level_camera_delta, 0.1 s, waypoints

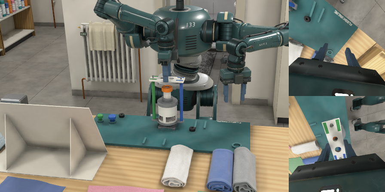R 66 646 1660, 1 100 0, 24 0 97, 43. L 327 719 1588, 0 100 -1, 99 0 14, 56. Base. Camera 886, -2 40 92, 100 4 0

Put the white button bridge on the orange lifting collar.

R500507500499499501490 L500500501 B500500500
